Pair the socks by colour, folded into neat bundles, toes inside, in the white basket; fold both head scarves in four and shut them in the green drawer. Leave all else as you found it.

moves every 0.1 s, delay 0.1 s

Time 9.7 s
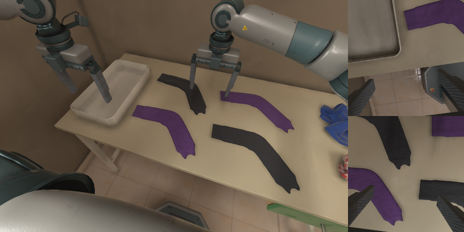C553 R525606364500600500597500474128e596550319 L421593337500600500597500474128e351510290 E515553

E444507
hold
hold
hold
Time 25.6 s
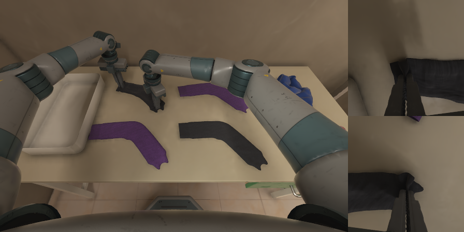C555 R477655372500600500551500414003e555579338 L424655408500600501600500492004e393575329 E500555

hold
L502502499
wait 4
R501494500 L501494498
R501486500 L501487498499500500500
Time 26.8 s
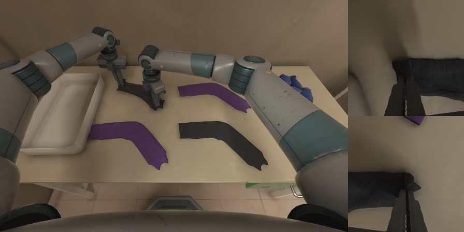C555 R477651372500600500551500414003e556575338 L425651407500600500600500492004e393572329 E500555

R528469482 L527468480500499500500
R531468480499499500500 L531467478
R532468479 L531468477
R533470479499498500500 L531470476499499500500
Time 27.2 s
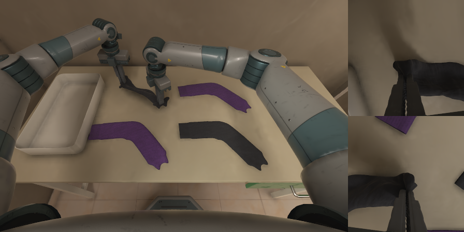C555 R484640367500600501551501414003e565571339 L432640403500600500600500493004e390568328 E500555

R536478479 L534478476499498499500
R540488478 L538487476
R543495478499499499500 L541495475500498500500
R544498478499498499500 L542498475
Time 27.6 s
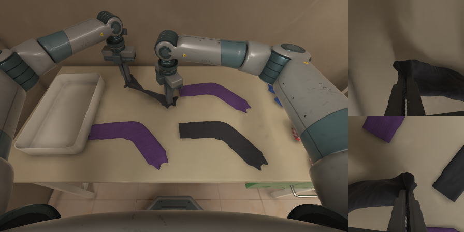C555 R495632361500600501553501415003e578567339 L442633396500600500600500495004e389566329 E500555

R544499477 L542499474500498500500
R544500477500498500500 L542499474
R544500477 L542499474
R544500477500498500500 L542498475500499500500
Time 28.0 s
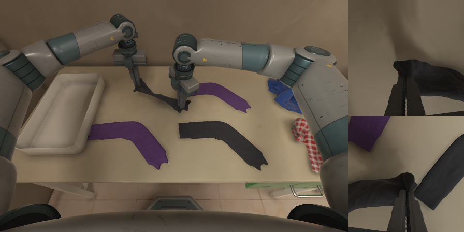C555 R507632355500600500554500416003e592567335 L454632389500600500600500497004e393567330 E500555

R544499477 L542498475500498500500
R543499477499498499500 L542499475
R543499477 L542499475499498500500
R543499477499498499500 L542499474
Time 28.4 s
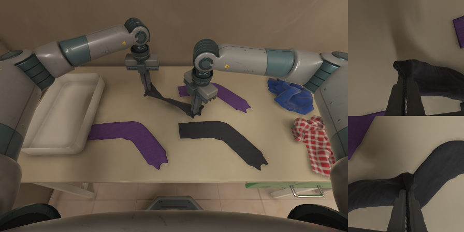C555 R523632347500600501556501417003e606568329 L469632380500600500600500498004e398568332 E500555

R543499478 L541499474499498500500
R543499478500498500500 L541499474
R543500477 L541499475500498499500
R543500477 L541499475
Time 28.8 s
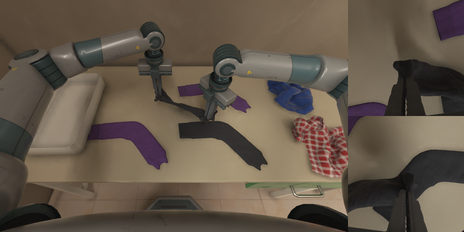C555 R537632340500600500557500418003e619567321 L482632372500600499600500500004e406569335 E500555

R543500477499499500500 L541499475
R543499478499498500500 L541499475500498500500
R543499478 L541499475
R542499478500498499500 L541499474500498500500
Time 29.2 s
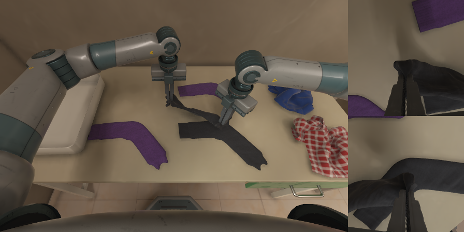C555 R549632334500600500558500419003e633566310 L494632365500600500600500501004e415570338 E500555

R542499477500498499500 L541499474
R542499477 L541499475500498500500
R542499477 L540499475
R542499477500498499500e531489454 L540499475500498500500
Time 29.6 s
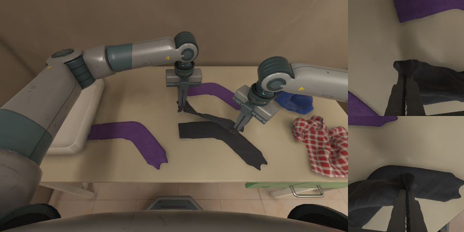C555 R565632326500600500560500420003e644565297 L509632356500600499600500504004e426571339 E500555

R542499477e529487451 L540499475e538506501
R540498479 L538499476500498499500e537507499
R529498484499499500500 L528499482
hold
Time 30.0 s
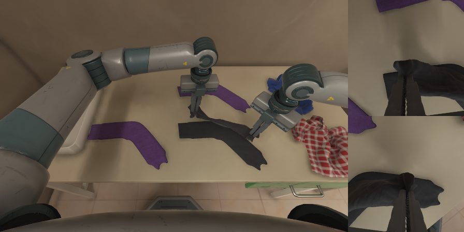C555 R578632319500600500561500421003e654561281 L522632349500600499600500505004e438573340 E500555

hold
hold
hold
hold
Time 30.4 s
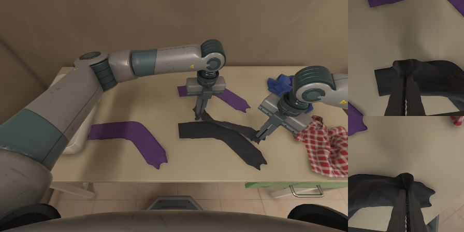C555 R582632317500600499562500421003e656560277 L526632347501600499600500506004e441574340 E500555

hold
hold
R498499499 L498499499
L497499499
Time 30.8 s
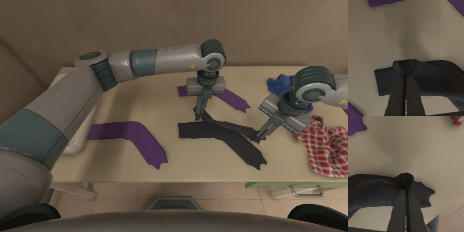C555 R583632317500600499562500421003e656560277 L526632347501600499600500506004e441574340 E500555

hold
hold
L499499499
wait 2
R502495505501499500500 L502494505
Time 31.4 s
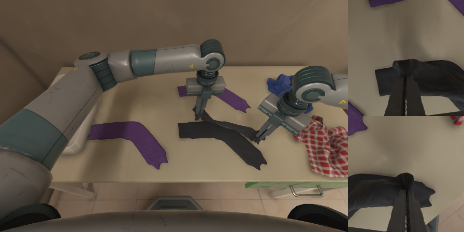C555 R582632317500600499562500421003e656560277 L526632347501600499600500506004e441574340 E500555

R505490512 L505490512501500501500
R508486517 L508486517
R510485519 L509486519
R510488520 L509489519
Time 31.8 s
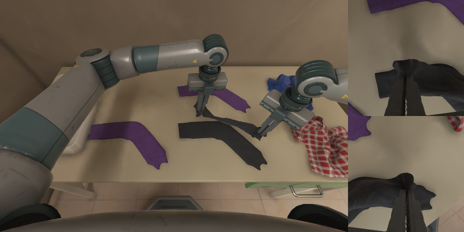C555 R584630321500600500562500422003e656559277 L528630350500600500600500506004e443571340 E500555

R509493520 L509493520501500500500
R509497520501500499500 L509496520
R509500519 L509500518
R506507512 L506507512
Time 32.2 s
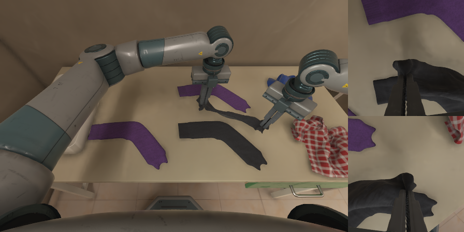C555 R588628328500600500562500422003e656558277 L531628357499600500600501506004e448568340 E500555

R502514504 L502515503
R496518494 L497518494
R493517488 L493518487
R491515484 L491516484
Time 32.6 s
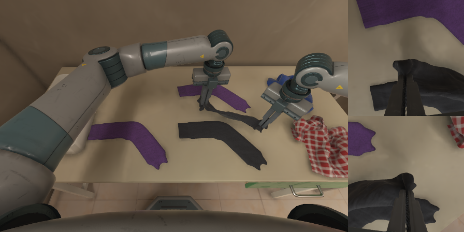C555 R588632329500600501562500422003e656559278 L532632358499600500600501506004e449570340 E500555

R490515482 L490515482
R490515482 L490515481
R490516481 L490516481
R490516481 L489516481
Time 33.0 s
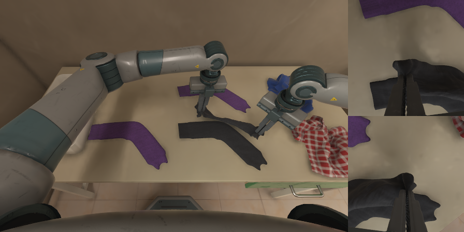C555 R586637325500600501562500422003e656562277 L529637354500600501600500506004e446574340 E500555

R490517480 L489517481
R490517480 L490516481
R490516481500499501500 L490516481
R490516481 L490516481
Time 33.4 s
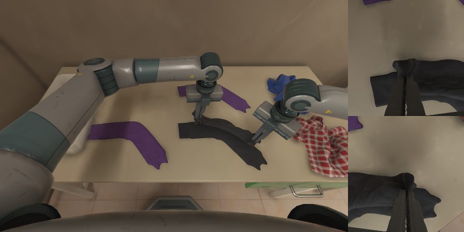C555 R583643318500600501562500422003e656564277 L526643347500600501600500506004e442578339 E500555

R490515482 L490516482
R491514483 L491514484e492516495
R492512485 L492512485e493513496
R493511486e498505503 L492512485e494513495
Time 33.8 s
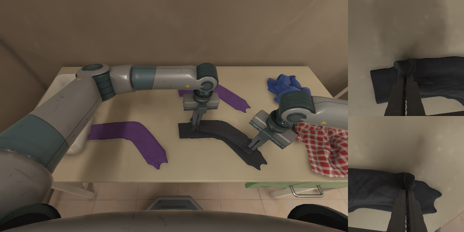C555 R580649313500600501563501422003e656567276 L523648342500600501600500506004e439582338 E500555

R493511487 L493511487
R494510490 L494510490
R496509493 L496509493
L497506496
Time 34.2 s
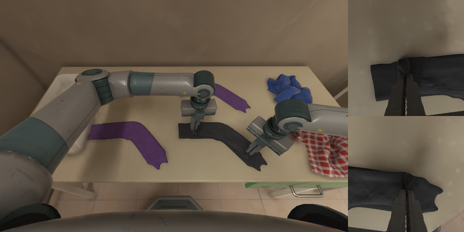C555 R578652309500600501562501422003e655569277 L522652338500600501600500506004e437586336 E500555

hold
hold
R499500499
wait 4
R498499500
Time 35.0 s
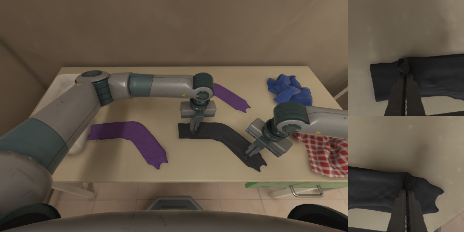C555 R578654308500600501563501422003e655570277 L521653338499600500600501506004e436587336 E500555

hold
hold
hold
R500500499500501499510 L500500499500500499510
R500501498499501499508 L500501499500500499508
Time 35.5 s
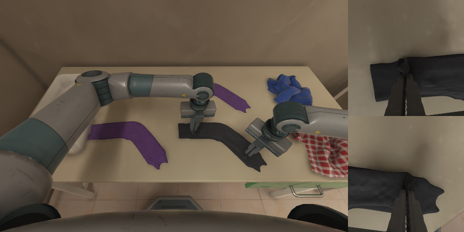C555 R578654309500600501563501422003e655570277 L521653338499600500600501506004e436587336 E500555

R501501497 L498501498
R502500496499500500507 L496500498500500500506
R503499495500500500500 L494500498
R503499494500500500508 L493499499500500500515
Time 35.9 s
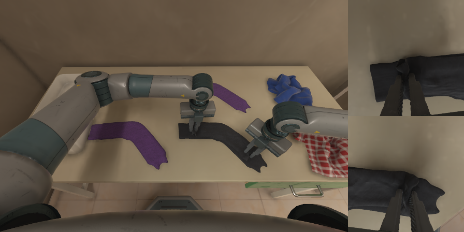C555 R578654308500600500562500421019e655570277 L521654337500600500600500506012e436587336 E500555

R503499494 L493499499
R503499495500500500507 L493499499500500500508
R503499495 L493499499
R503499495500500500508 L493499499500500500507
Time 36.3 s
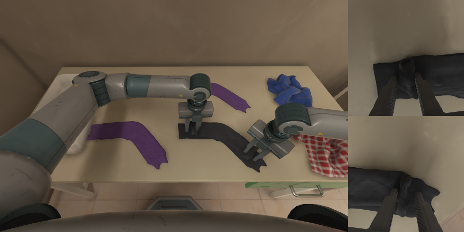C555 R579654307500600500562500421034e656569275 L519654337500600500600500506035e434587336 E500555

R503499494 L494499499
R502499494500500499508 L494499499500500500508
R503499494 L494499499
R503498495 L493498499
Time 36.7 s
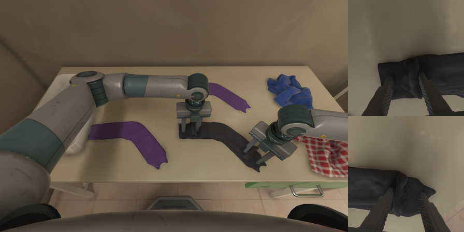C555 R580654305500600500562500421050e657569273 L517654337500600500600500506050e432587336 E500555

R502492496 L495492499
R500485497 L497485499
R499479499 L498479499
R499477499 L498477499
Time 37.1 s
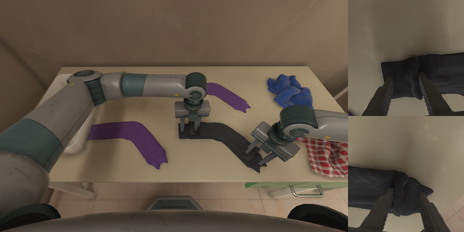C555 R581652304501600500562499421050e657568272 L516652337500600500600500506050e431586336 E500555

R500478500 L498477499
R499484500 L499478499
L500483499
R499496499
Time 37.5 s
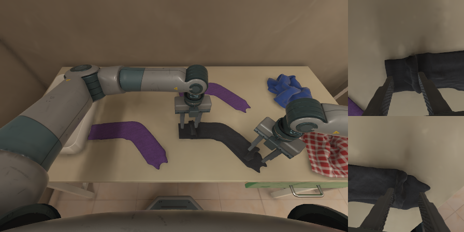C555 R581645304501600500562499421050e658565271 L515645337500600500600500506050e431582337 E500555

hold
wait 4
L498499499
hold
hold
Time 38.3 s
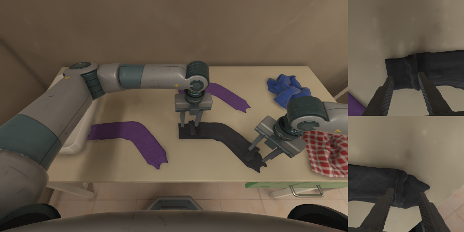C555 R581645304501600500562499421050e658565272 L516643337500600500600500506050e431581338 E500555

R496501502500500501484 L504504499500500499491
R494503505500500501468 L511508498500500499482
R492505508 L516511496
R491506508 L516512496
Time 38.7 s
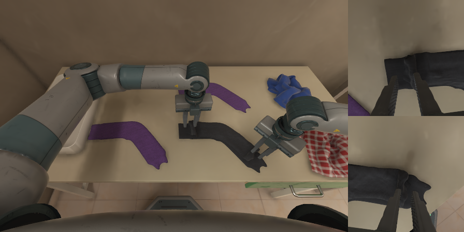C555 R581645305500600499562500421018e658565272 L517644337500600500600500506032e432581338 E500555

R493509506501500500500 L512513497
R496511503 L506515498
R497513500 L502516498
R498513499 L500516498
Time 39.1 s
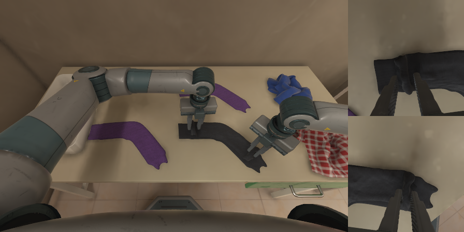C555 R579648307500600500562500421018e656568275 L521648336500600500600500506032e436584337 E500555

R499510499 L499511499
L499506499
hold
hold
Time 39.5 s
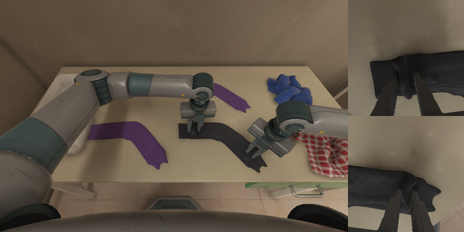C555 R578652307500600500562500421018e656569275 L521652336500600500600500506032e436586336 E500555

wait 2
R499500499 L499500499
L499501499
R499501499 L499502499
R499502499 L500502500
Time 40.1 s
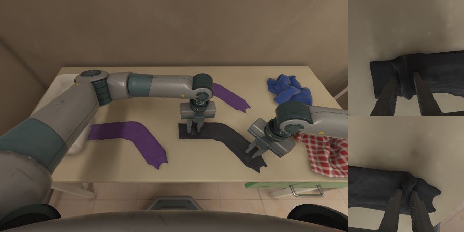C555 R579652307500600500562500421018e655570275 L521653336501600500600499506032e436586336 E500555

R499502499 L500502500
R499502499 L500502499
R499502499 L499502499
R499502499500500500506 L499502499500500500507
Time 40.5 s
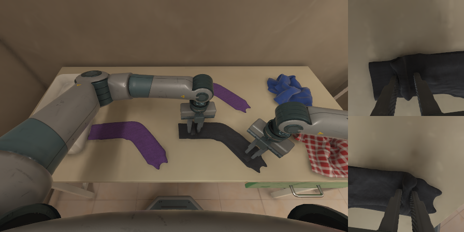C555 R579653307500600500562500421018e655570275 L521654336501600500600499506032e436587336 E500555

R500501498 L497502499
R501500497500500500506 L496501499500500500507
R502499496 L494500499
R502498495500500500507 L493501499500500500507
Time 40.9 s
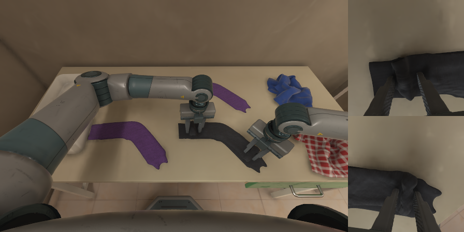C555 R579654307500600500562500421030e656570275 L521654336501600500600499506046e436587336 E500555

R502499495 L493501499
R502500495500500500506 L493501499500500500507
R502501496 L493501499
R502501496500500500506 L493501499500500500507
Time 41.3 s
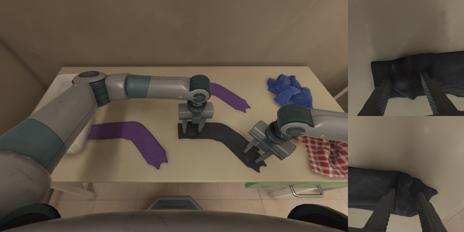C555 R580654306500600500562500421043e656570273 L519655336501600500600499506060e434587336 E500555

R503501496 L493502499
R503502495500500500507 L493502499500500501508
R503502495 L492501498
R502502495 L493501498
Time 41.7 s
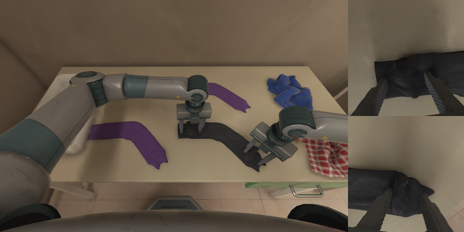C555 R581654305499600500562500421057e657569272 L518655336501600500600499506074e432587336 E500555

R501502496 L494502499
hold
hold
hold
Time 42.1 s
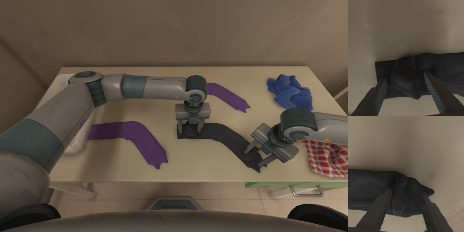C555 R581655304499600501562501421057e658569270 L517655336501600500600499506075e431587336 E500555

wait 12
R500499498 L497499499
R499492500499500499500 L497489499
R498484502 L497477499
R496476504499500498500 L498467500
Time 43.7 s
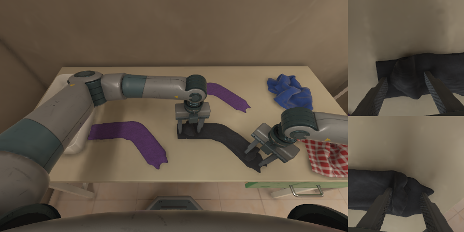C555 R582654304499600500562501421057e658569270 L516653336500600500600500506074e431587336 E500555

R495473506 L497462499500500501496
R491477509500497499500 L484464502
R487484513500495500500 L469466504500500501497
R484489515500492500500 L457469507500501500500
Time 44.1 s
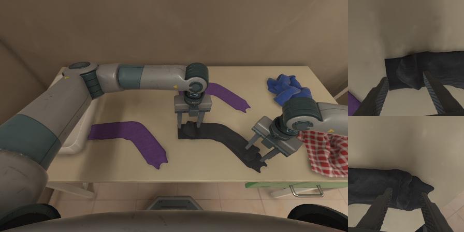C555 R580646306500600500563500422056e657567273 L514642336500600500600500506067e430580338 E500555

R482491516500492500503 L451470508500501500496
R482491516500491500500 L450470508
R483491516500491500500 L450469508500501500497
R484491517500491500500 L450470507
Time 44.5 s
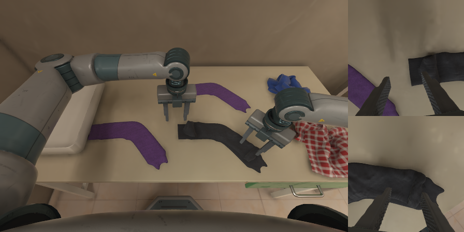C555 R575643312500600499570499428059e654568281 L499632339500600500600500505060e416574337 E500555

R483492517500491500500 L449471508500502500496
R484496516500492500500 L444478508
R484499516500492500500 L438485508500501500497
R484502515500492500500 L434491508500501501500
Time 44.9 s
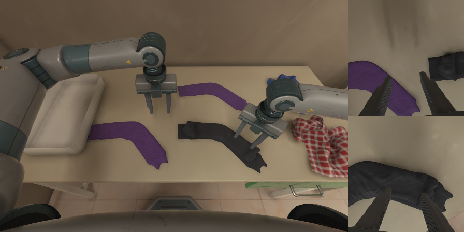C555 R570642317500600499577499436059e649569288 L482624342500600500600500503053e400567334 E500555

R485503516500492500500 L432494508500501501497
R485504515500492500500 L431494508
R485504516501493500500e485502520 L431494508500501500497
R485504515501493500500 L431495508500501500500
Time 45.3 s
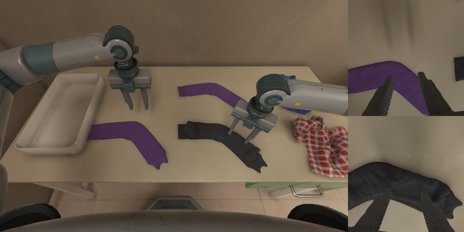C555 R566643322500600499581499442059e645571294 L463622345500600500600500502050e382565325 E500555

R485504516501493500500 L431495508500502500497
R486504515500492500500 L432495508
R486505515500492500500 L432494508500501501500
R490507510 L434496510
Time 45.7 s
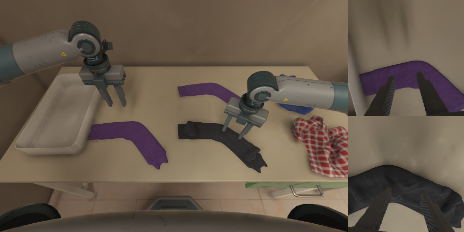C555 R561644327500600499586499449059e641571300 L441620348500600500600500500044e365562312 E500555

R495511505 L436497512500500501497
R499514501 L437498513
R500515500 L438498514
R500515499 L438498514
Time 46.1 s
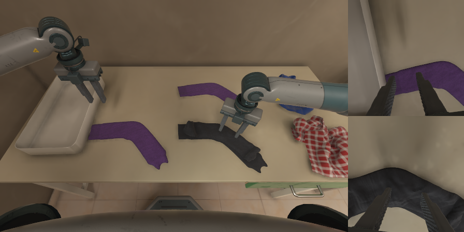C555 R559648330501600499588499453059e639573303 L418620352500600500600500500041e354561300 E500555

R500514499 L442499514
R500510499 L458499510
L477499505
L491499501
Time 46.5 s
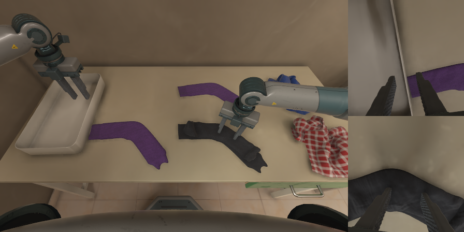C555 R559652330500600499588499453059e638576302 L401620357500600500600500500041e348559291 E500555

hold
hold
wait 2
L501499499
R501499499 L502499499
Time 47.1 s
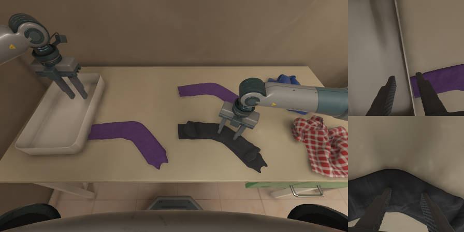C555 R559653330500600499588499453059e638576302 L399620357500600500600500500041e347559290 E500555

L503499499
hold
R501499499
hold
